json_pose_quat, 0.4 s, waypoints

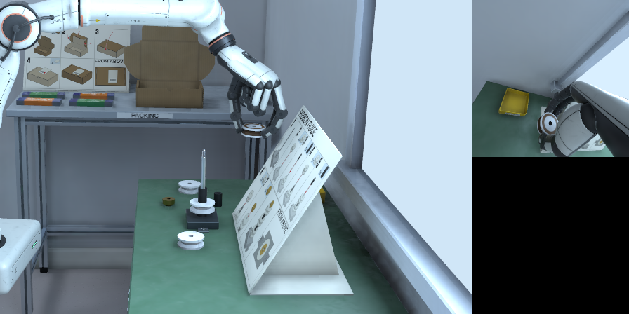R 717 97 195, -2 0 -100, 95 -32 -2, 43, tips 21 34 176, 33 97 177, 9 99 178, -14 60 80, -31 59 72. Camera 697 -1702 621, -1 96 -27, 100 2 4
{"arm": {"position": [0.717, 0.097, 0.195], "rotation": [0.004, -0.811, -0.585, 0.009], "gripper": 0.043, "thumb": [0.021, 0.034, 0.176], "index": [0.033, 0.097, 0.177], "middle": [0.009, 0.099, 0.178], "ring": [-0.014, 0.060, 0.080], "little": [-0.031, 0.059, 0.072]}}

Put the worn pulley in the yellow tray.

{"arm": {"position": [0.813, 0.162, 0.107], "rotation": [-0.001, -0.866, -0.500, 0.004], "gripper": 0.029, "thumb": [0.023, 0.050, 0.173], "index": [0.032, 0.090, 0.176], "middle": [0.009, 0.091, 0.176], "ring": [-0.014, 0.061, 0.080], "little": [-0.030, 0.059, 0.072]}}
